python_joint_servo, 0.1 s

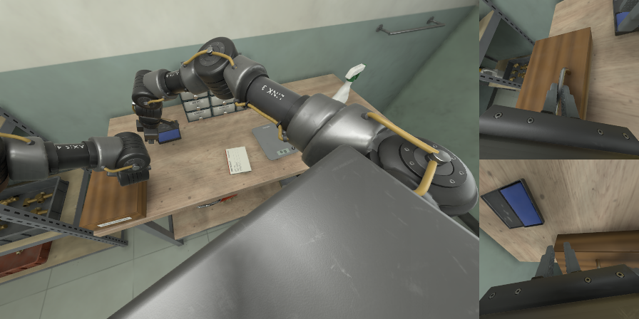R joints 91 1 -117 56 -44 5 80, 714 -14 1018, 35 26 -90, -91 34 -26, 20. L joints 93 -3 -129 90 -74 -41 -20, 629 118 1007, 71 26 -66, -27 -77 -58, 10. Torso joints 874. Base. Camera 108 -42 1558, 46 -33 -83, -59 -81 0
right.servo_j([1.587, 0.014, -2.042, 0.976, -0.763, 0.086, 1.394])
right.gripper.move(0.020)
left.servo_j([1.628, -0.054, -2.254, 1.573, -1.286, -0.713, -0.343])
left.gripper.move(0.010)
torso.move(0.874)
base.move(0.000, 0.000, 0.000)

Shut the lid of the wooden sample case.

right.servo_j([1.586, 0.014, -2.042, 0.975, -0.762, 0.087, 1.394])
left.servo_j([1.626, -0.058, -2.257, 1.570, -1.290, -0.716, -0.340])
left.gripper.move(0.030)
